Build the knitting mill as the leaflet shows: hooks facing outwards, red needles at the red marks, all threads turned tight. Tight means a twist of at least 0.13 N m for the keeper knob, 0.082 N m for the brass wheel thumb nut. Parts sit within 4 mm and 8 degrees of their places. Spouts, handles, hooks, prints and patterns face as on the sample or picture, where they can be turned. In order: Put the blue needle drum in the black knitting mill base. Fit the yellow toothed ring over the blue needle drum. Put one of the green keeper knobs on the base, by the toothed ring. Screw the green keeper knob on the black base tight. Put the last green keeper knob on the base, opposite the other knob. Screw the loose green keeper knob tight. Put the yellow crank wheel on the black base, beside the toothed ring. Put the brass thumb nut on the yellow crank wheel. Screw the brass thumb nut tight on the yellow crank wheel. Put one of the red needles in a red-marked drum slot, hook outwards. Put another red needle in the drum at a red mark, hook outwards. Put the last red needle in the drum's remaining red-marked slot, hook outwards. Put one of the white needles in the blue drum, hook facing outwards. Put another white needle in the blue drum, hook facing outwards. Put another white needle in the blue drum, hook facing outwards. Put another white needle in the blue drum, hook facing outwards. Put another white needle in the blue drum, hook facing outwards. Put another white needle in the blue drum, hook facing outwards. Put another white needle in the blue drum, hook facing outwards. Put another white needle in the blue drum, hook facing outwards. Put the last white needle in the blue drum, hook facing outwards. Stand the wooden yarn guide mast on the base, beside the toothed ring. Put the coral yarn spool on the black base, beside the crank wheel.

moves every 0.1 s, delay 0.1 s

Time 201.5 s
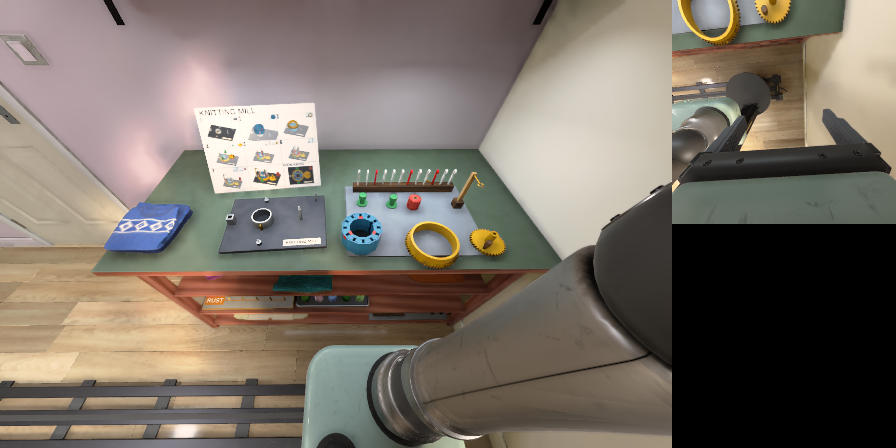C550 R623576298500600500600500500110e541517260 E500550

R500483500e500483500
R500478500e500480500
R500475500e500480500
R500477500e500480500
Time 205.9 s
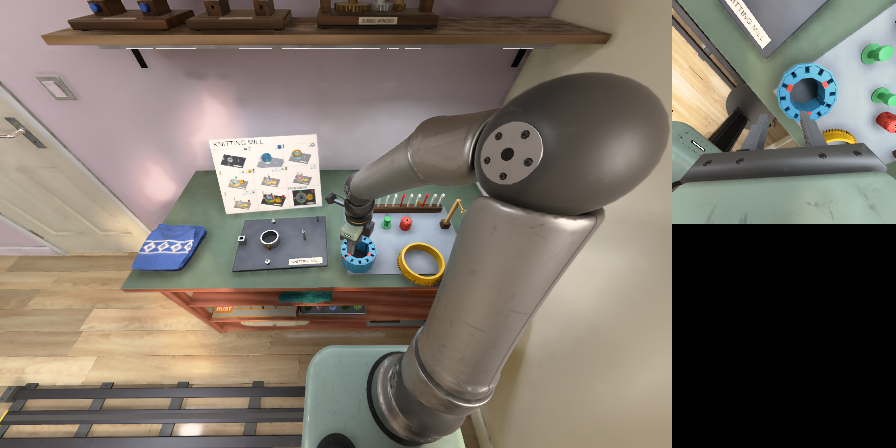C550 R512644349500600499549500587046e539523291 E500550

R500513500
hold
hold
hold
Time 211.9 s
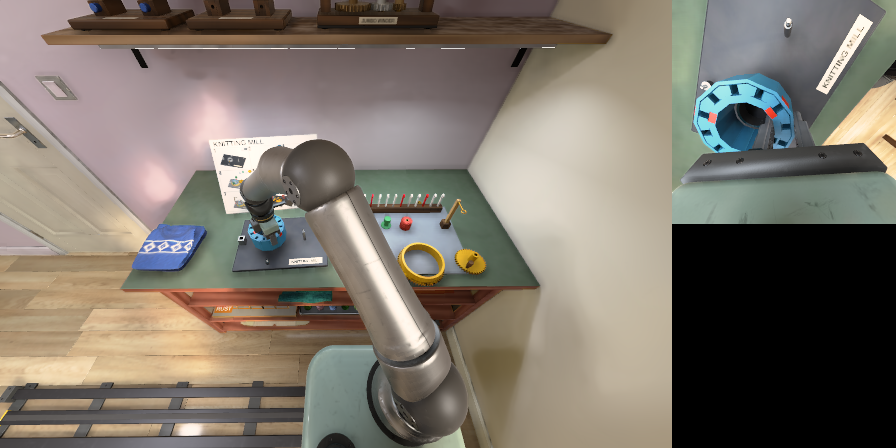C550 R442661367499600500556501417025e491548313 E500550

R500515500
R500508500
hold
hold
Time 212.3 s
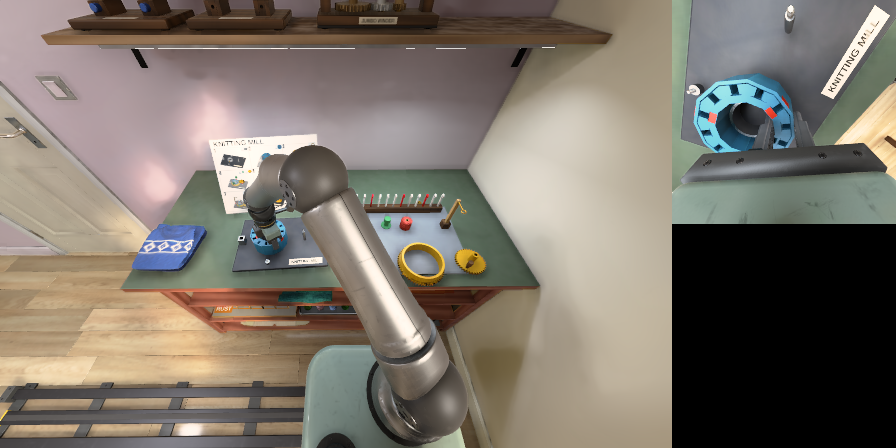C550 R442667367500600500556500417025e490551315 E500550

hold
R500500500501500500510
hold
hold
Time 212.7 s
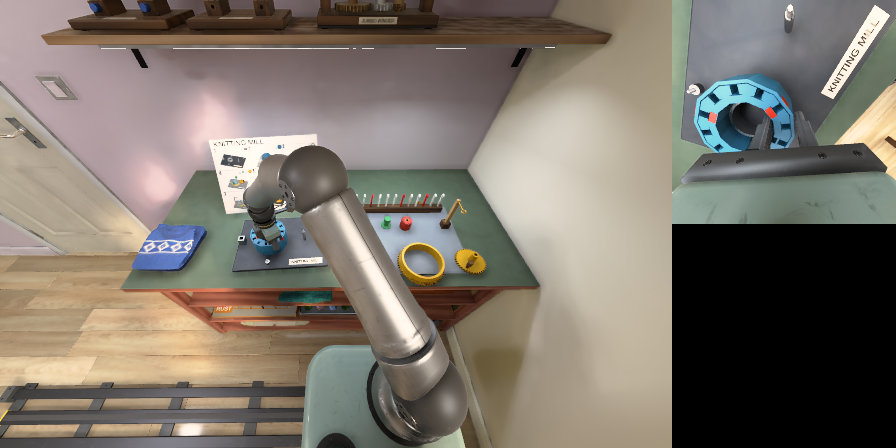C550 R441667367499600501556501417035e490551315 E500550

hold
R500495500
R500485500
R505471500
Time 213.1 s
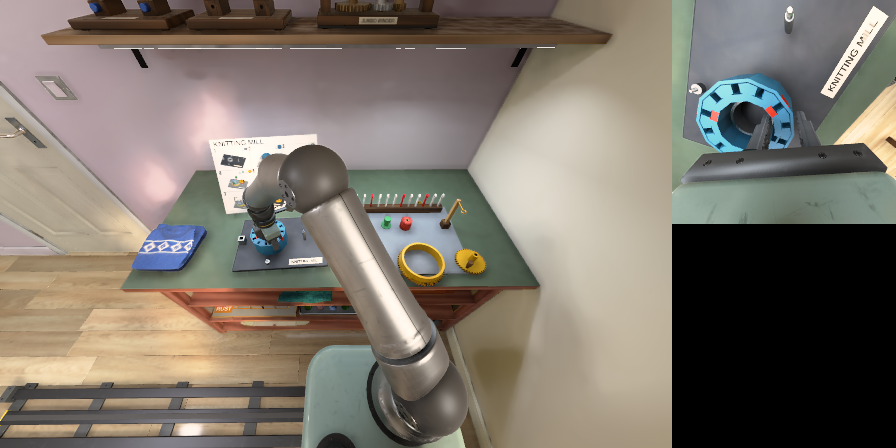C550 R441665367499600501556502417035e490550315 E500550

R512459500
R526461499499500500509
R543475497
R555488497500500500516
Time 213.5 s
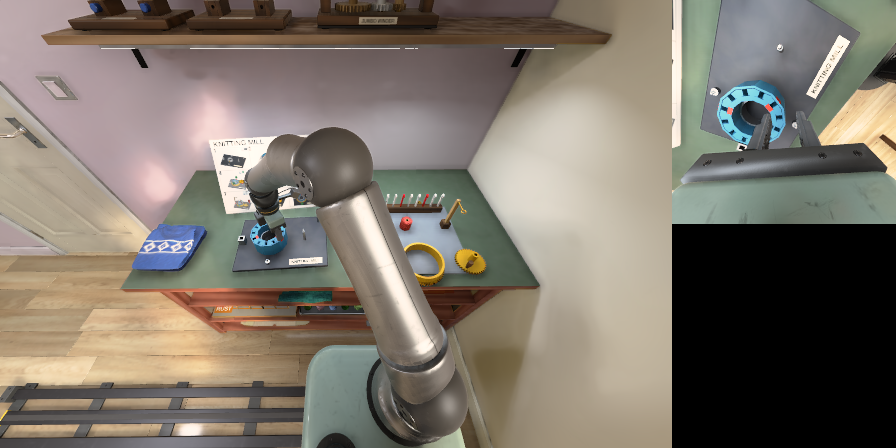C550 R450650367499600501556501417044e497542309 E500550

R558494497
R559496497500500499507
R559496497
R559496497499501500506e530488492
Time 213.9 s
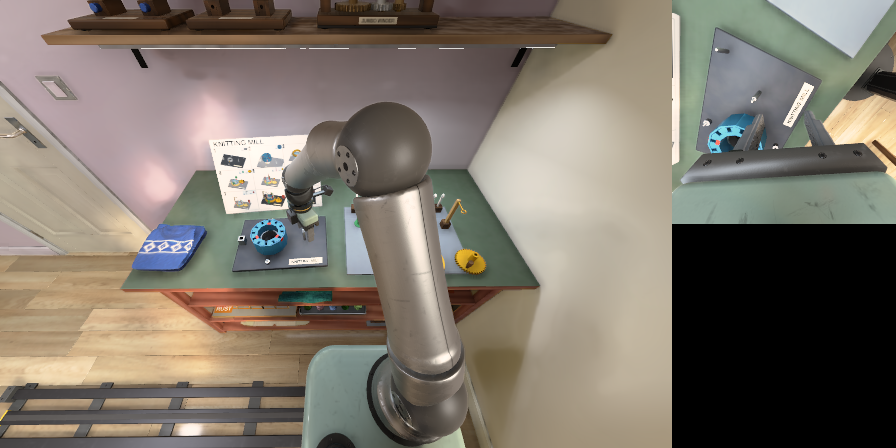C550 R476647365499600501556502417058e510533304 E500550

R558497497
R559497498500500499507
R558496497500500499500
R558496497500500500507
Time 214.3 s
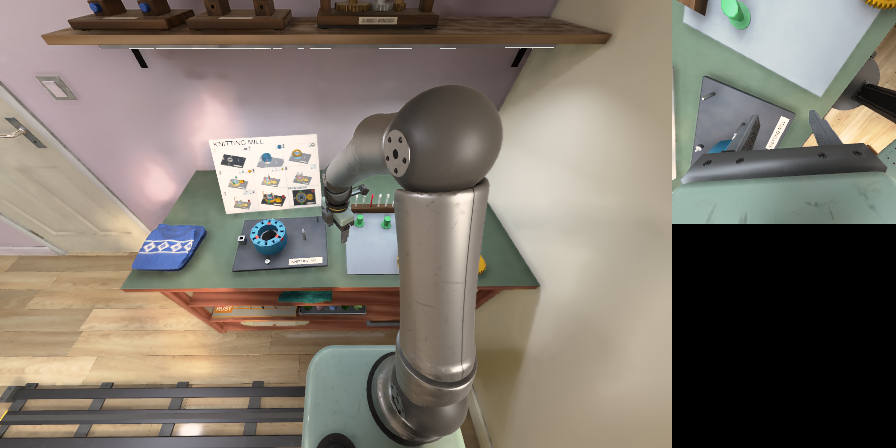C550 R502646364500600501555501417071e522527300 E500550

R559497497
R559496497500501499507
R559496497499501499500
R558497497499500500506
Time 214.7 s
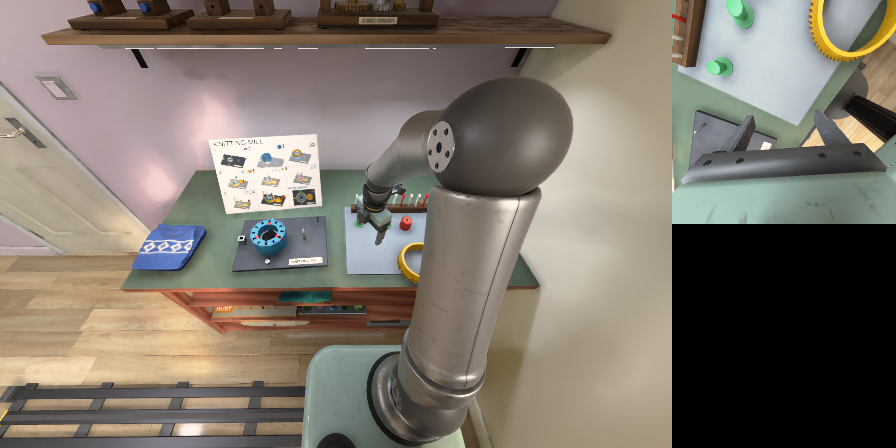C550 R527644363500600501555501416085e532525296 E500550

R559497497
R558497498500500499507
R558496498
R558497497500501500507
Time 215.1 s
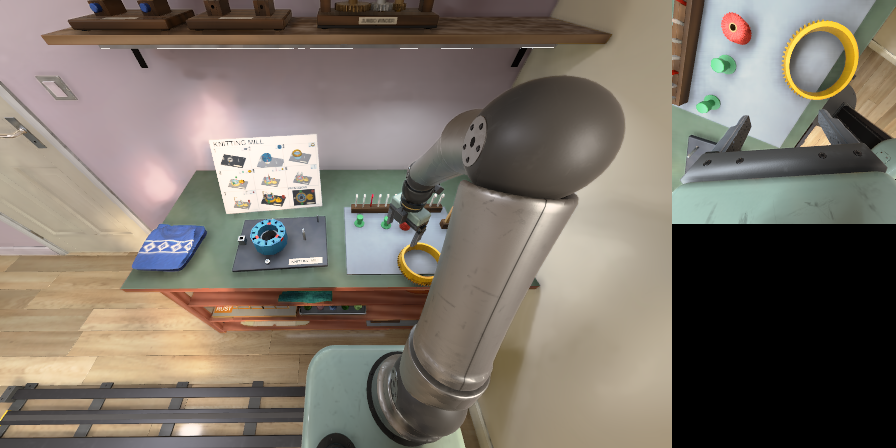C550 R553642362500600501555501416098e539524295 E500550

R559497497
R555502497500500499505
R548511498500500499500
R534519498
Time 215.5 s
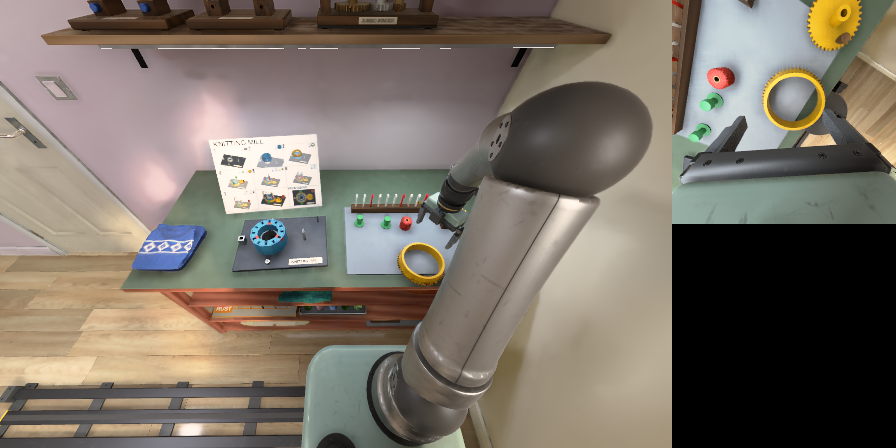C550 R578643361500600501554501416110e547526297 E500550

R517522500
R505517500
hold
hold
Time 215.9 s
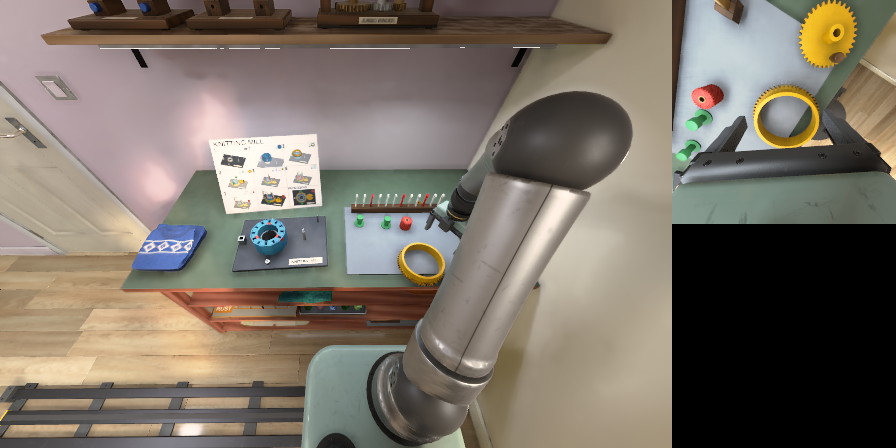C550 R585651360500600500554500416110e553530302 E500550

R499500500
hold
hold
R500510501500499500500
R501521502500497500500
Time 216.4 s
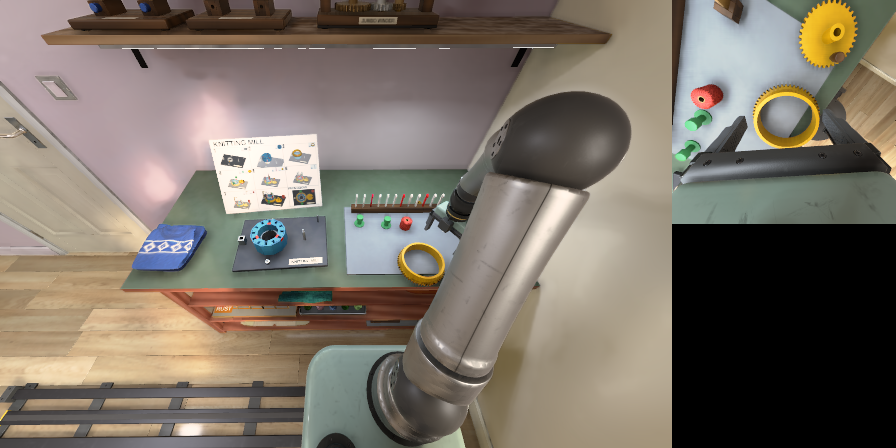C550 R585651360500600501554500416110e553530303 E500550

R501528503500496500500
R501531503500496500500
R501532502500497500500
R501530502500498500500
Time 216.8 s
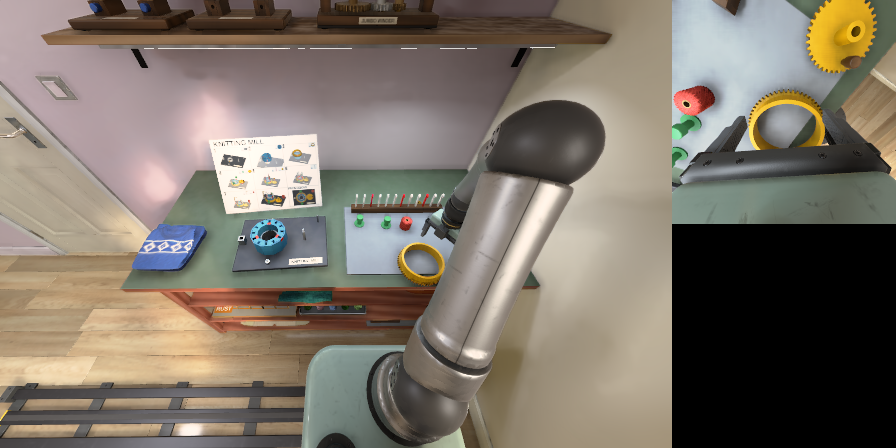C550 R585662362500600500558500419110e556535310 E500550

R501525501
R500521500
R500512500
hold
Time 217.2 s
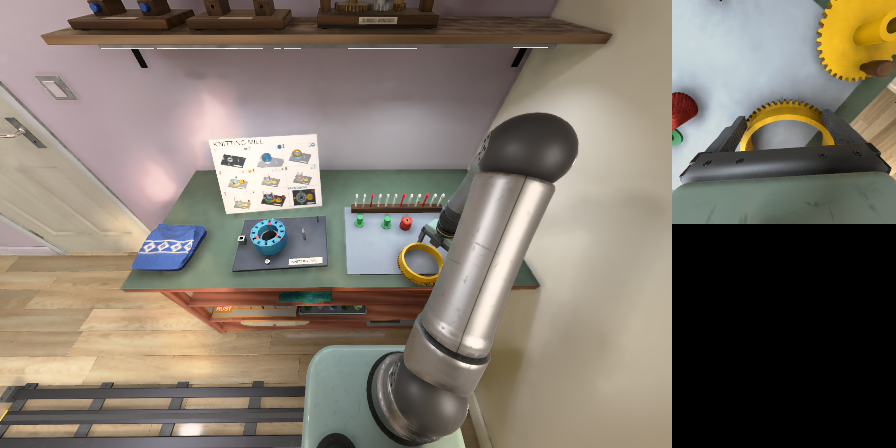C550 R586673362500600500560500420110e560541317 E500550

hold
R500499500500500500482
hold
hold
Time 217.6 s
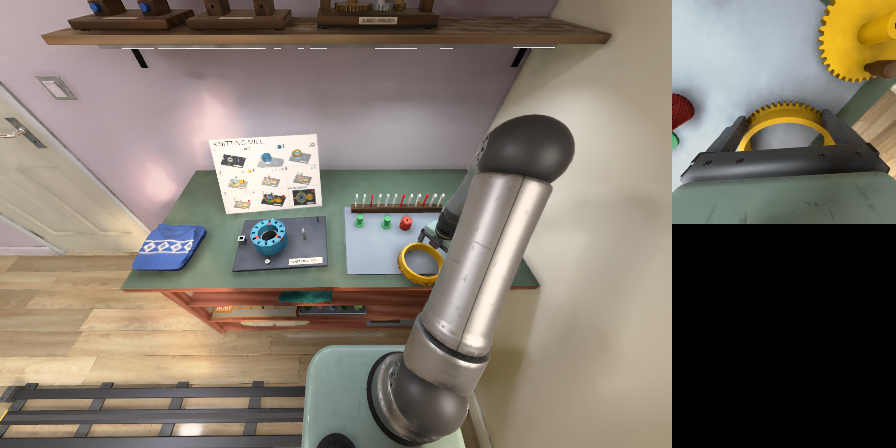C550 R586674362500600500560500420106e560541317 E500550

hold
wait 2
R499489500
R496476500
R485464502
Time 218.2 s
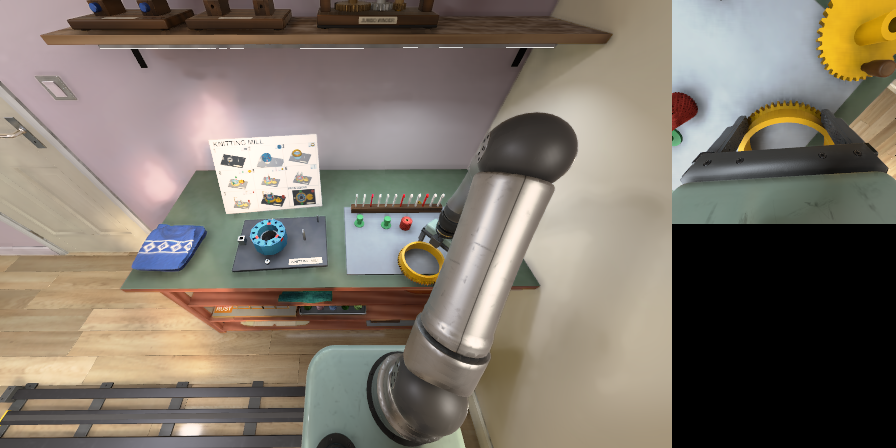C550 R585671362500600500560500420106e559540316 E500550

R471459505
R456469508500501500500e475483482
R446483509
R441492510
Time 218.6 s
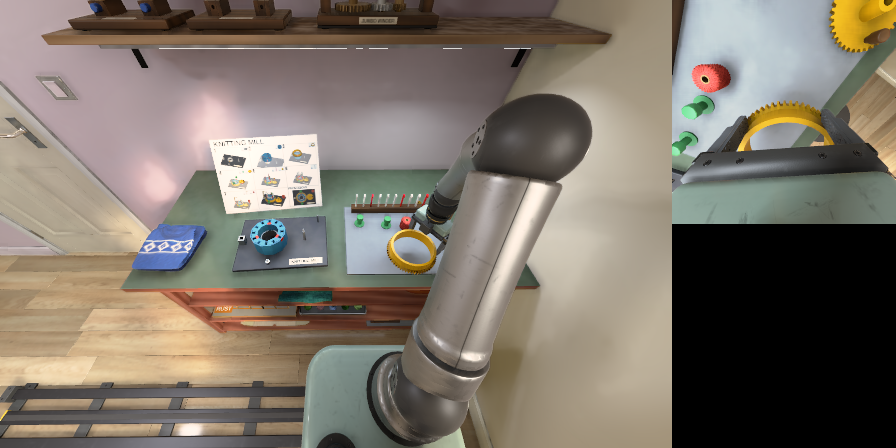C550 R570657365500600501559500419106e550532308 E500550

R439494510499501501500
R439494510
R440494511500501500500
R440494510500501500500
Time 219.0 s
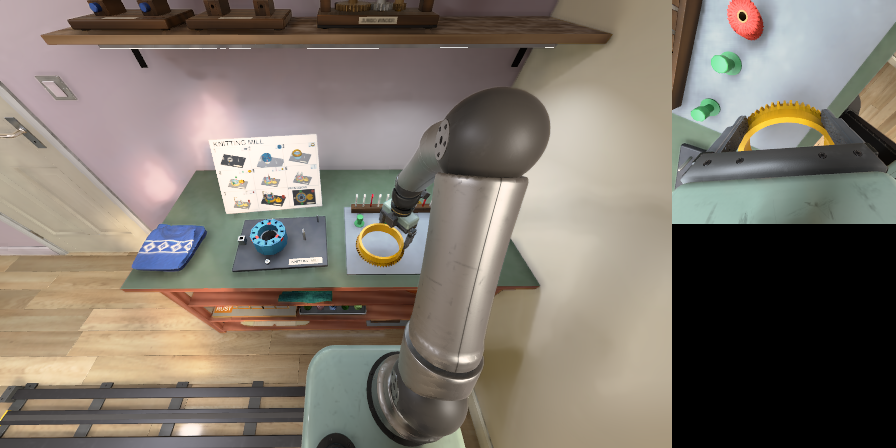C550 R544654369500600500558500418106e538530307 E500550

R440495510500501501500
R440495511500501501500
R439494510
R439494510500501500500
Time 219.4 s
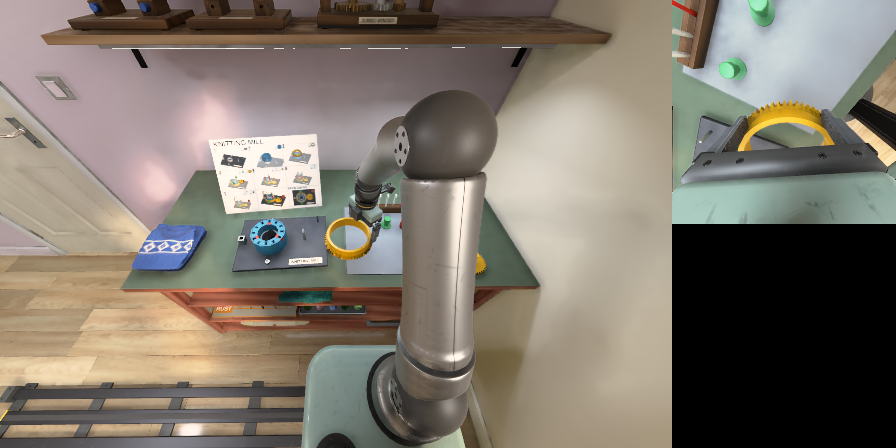C550 R517652373500600500556500417106e527531307 E500550

R440495510
R440495511500501501500
R440495510
R440494510500501501500
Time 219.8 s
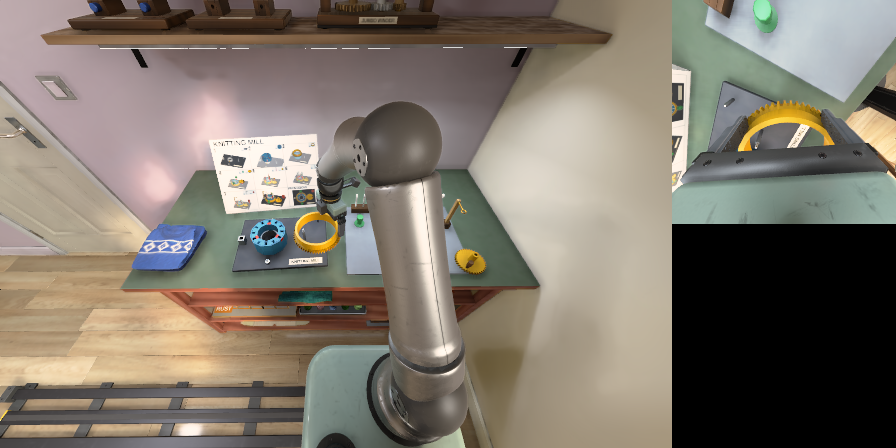C550 R490650378500600500555500417106e515535310 E500550

R439494510
R440494510
R441496510500501500500
R446504509
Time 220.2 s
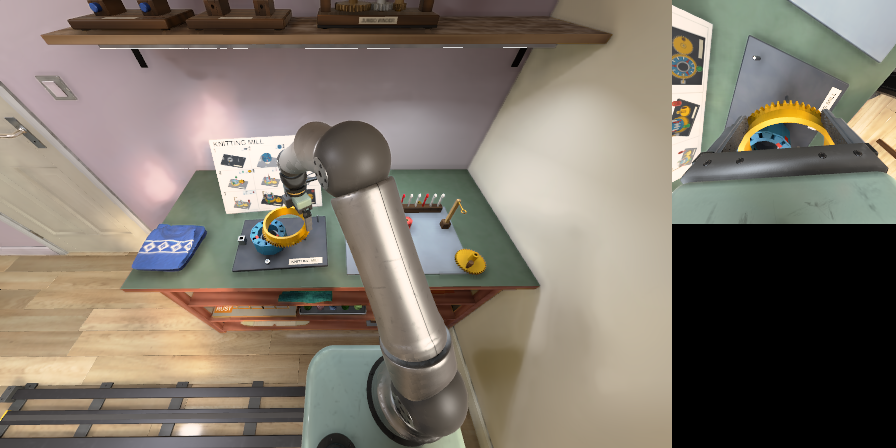C550 R464647382500600500554500416106e503542313 E500550

R454513508500501501500
R472520505
R490521502
R499513500
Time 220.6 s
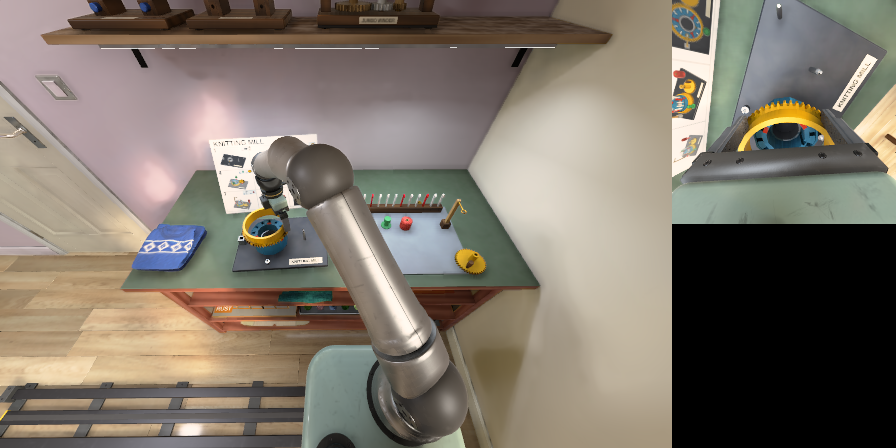C550 R447654385501600500553499415106e492552318 E500550

hold
hold
hold
R501503501
R501506501
